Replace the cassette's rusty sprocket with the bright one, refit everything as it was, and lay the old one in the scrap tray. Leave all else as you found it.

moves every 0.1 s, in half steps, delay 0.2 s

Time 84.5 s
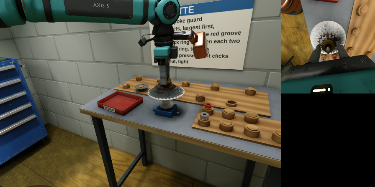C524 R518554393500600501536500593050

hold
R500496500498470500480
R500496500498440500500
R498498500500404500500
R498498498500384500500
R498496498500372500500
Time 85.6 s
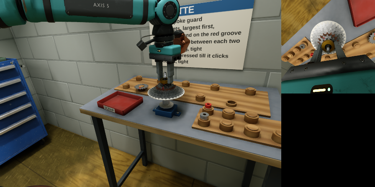C524 R518554393500600500425500566040

R498496498500370500500
R498496498500370500500
R498496498500370500500
R498496500500374500500
R498496500500388500500
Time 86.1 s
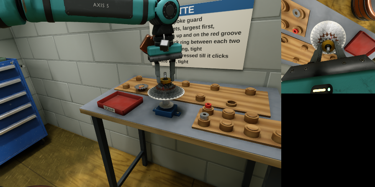C524 R518554393500600500405500469040

R498496500500410500500
R498494500500444500500
hold
R498494500498494500500
hold
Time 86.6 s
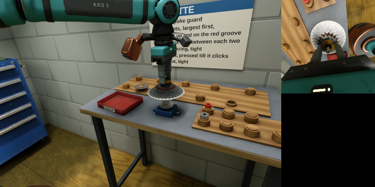C524 R518553393500600501449501414040

hold
hold
R498484498
R498470498
R498440498
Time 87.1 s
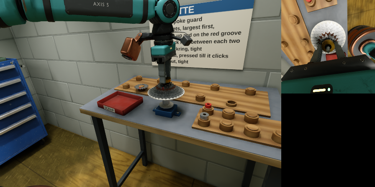C524 R518553393500600500450500413040

R500420498500504500500
R509418491500520500500
R521434481500542500500
R545462461500566500500
R566484444500582500500
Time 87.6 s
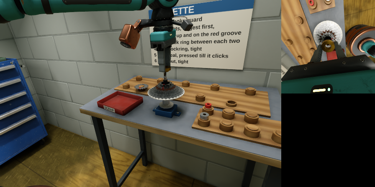C524 R519539392500600500444500417040

R583514428500590500500
R592536420500592498500
R594568416500592498500
R596592416500592498500
R592610420500592498500
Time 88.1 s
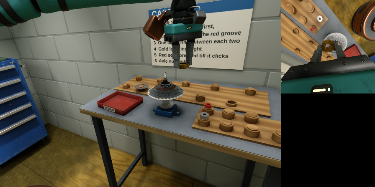C524 R535540379499600500405499469040

R587616426500592498500
R573608437498592498500
R560598448498590498500
R541580465498580498500
R524564478500566498500
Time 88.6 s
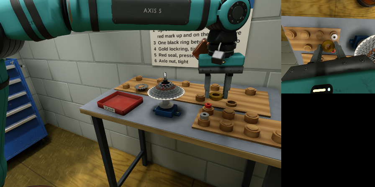C524 R555565362499600500409499541040

R509544491500540498500
R502526498
R498512502
hold
hold
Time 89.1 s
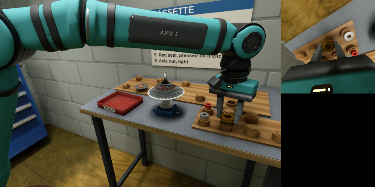C524 R560577357500600500430500572040

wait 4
R498496502
hold
hold
R498498502500500500534
hold
hold
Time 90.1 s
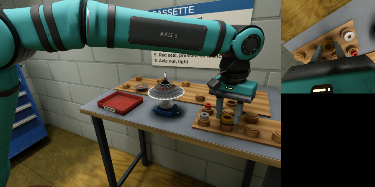C524 R560577358500600500430500572041

R498496500
hold
hold
R498490502
R498478502
R491454507
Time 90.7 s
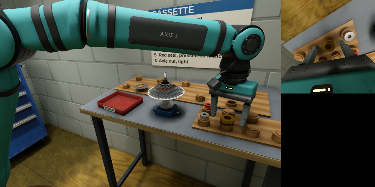C524 R560577358500600500430500572074

R479426517
R455400535
R428384557
R406376578
R394374589
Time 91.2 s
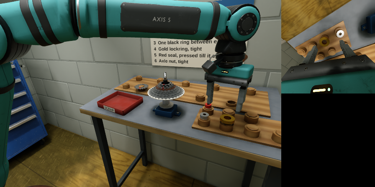C524 R554561363500600500430500572074

R391388593
R389414593
R394446589
R402472581
R421490565
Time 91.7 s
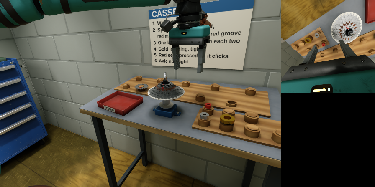C524 R530538384501600500430501572074

R445498544
R466508526
R483522511
R494544504
R498570500
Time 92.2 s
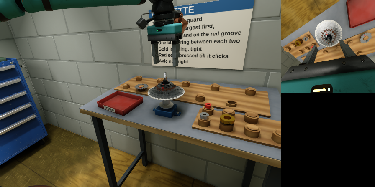C524 R518539394500600500430500572074

R498582498
R498578498
R498558498
R498540500
R498522500
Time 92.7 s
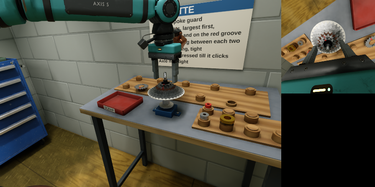C524 R518555394500600500430500572074

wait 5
R498498498
hold
R500498498
hold
hold
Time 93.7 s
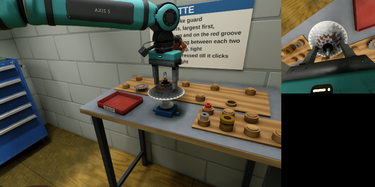C524 R518559393500600500430500572074

hold
R498496498500500500460
R498498498500500500460
R498498500500500500460
R498498500500500500490
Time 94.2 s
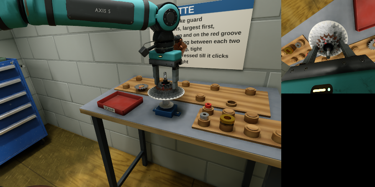C524 R518559393500600500430500572062

R498496500500500500490
R498490500500500500490
R498480500
R498462500
R498444498
R498426498
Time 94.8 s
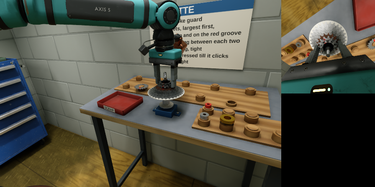C524 R518556393500600500430500572061

R498422500
R502434502
R510456505
R521478510
R535492514
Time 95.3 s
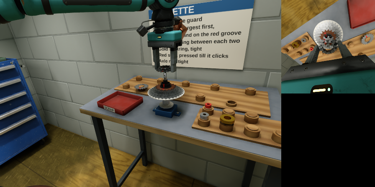C524 R519541394500600500430500572061

R549504519
R560516524
R574532531
R584550536
R588570536
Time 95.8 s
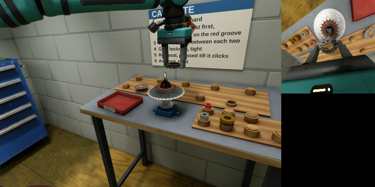C524 R530543399500600500430500572061

R588582536
R580588534
R572590531
R558584524
R547580519
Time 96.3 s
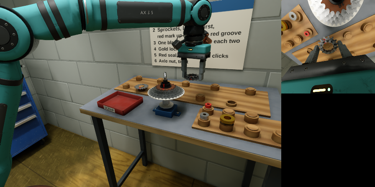C524 R550562407500600500430500572061

R533566512
R520554507
R508536503
R502522500
hold
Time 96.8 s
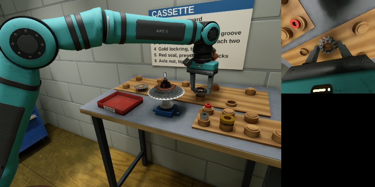C524 R557577410500600500430500572061

R498500500
hold
hold
R500498500
R500502500
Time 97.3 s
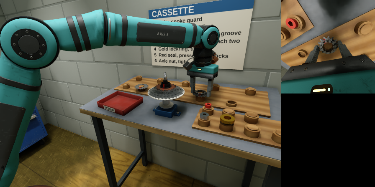C524 R557579410500600500430500572061

R500504500
R498506500
R498504500
R498504500
R498502498
R498502498
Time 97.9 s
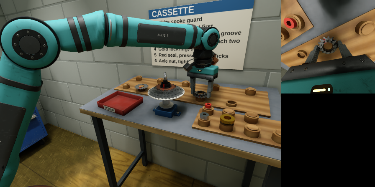C524 R558580410500600500430500572061

R498502498
R498498500
hold
hold
hold
hold
hold
R498498500500500500524
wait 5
R498496498
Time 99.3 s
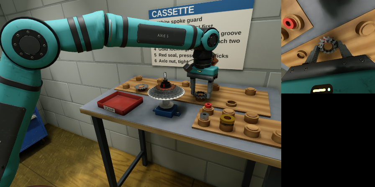C524 R558581410500600500430500572082

R498488498
R498476498
R492450497
R480422493
R459396483
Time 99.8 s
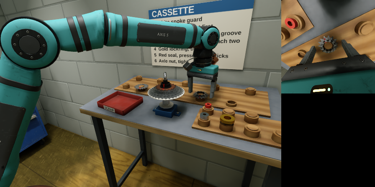C524 R557577410500600500430500572085

R434384471
R412378464
R397374457
R391390454
R389414454
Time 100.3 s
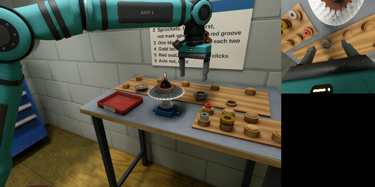C524 R543552404500600500430500572085

R399448457
R410474464
R432492471
R453498481
R475508488
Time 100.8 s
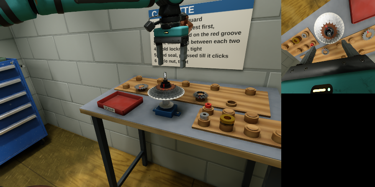C524 R521540395500600500430500572085

R488520495
R494544498
R498566500
R498574500
R498570500
